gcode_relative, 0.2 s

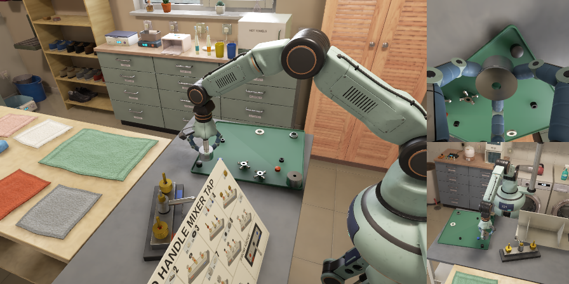R 615 -70 89, 1 0 -100, 45 -89 0, 47, tips 0 -33 138, 26 15 133, -27 15 133. Base. Camera 262 685 738, 32 -75 -59, -93 -36 -5

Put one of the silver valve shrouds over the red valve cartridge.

G91 G1 X-9.5 Y51.0 Z17.0 A0.0 B0.2 C3.9 S32.1
